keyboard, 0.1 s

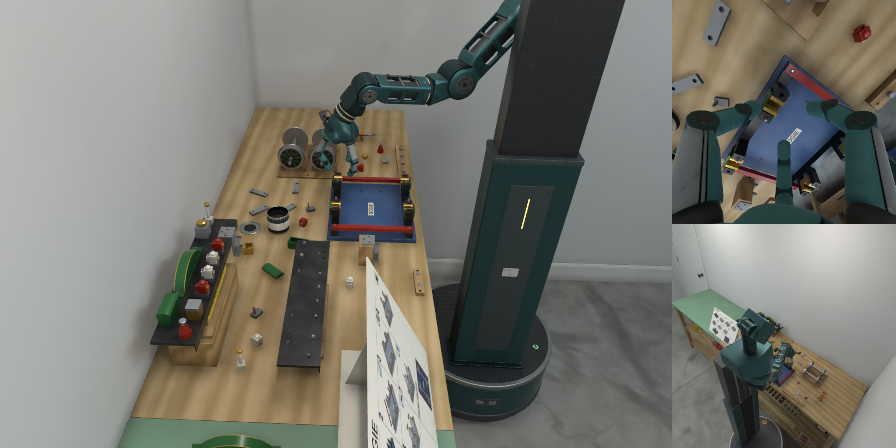R 26 742 1334, 7 99 9, 100 -7 4, 61, tips 0 -39 152, 33 19 152, -34 20 152. Base. Camera 854, 1 58 82, 100 -1 0

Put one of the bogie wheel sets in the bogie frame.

> r14 s1 k2 j1 x5 thumb 0 4 0 index -2 -1 0 middle 5 -2 1
